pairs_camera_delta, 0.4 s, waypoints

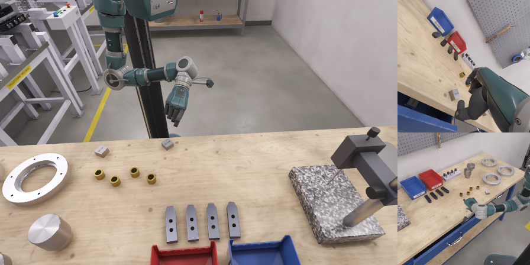R -86 -31 771, -28 87 41, -1 43 -90, 27, tips 16 18 107, 16 76 108, 6 44 74, -10 40 66, -21 39 59. Camera 1506, -1 -70 -72

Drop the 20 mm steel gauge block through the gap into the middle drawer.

position x=-31 y=+27 z=-25 rotation rx=+4.0 ry=-20.9 rz=-4.1 index index_x=-1 index_y=+0 index_z=+0 middle middle_x=+0 middle_y=+0 middle_z=+0 little little_x=+0 little_y=+0 little_z=+0
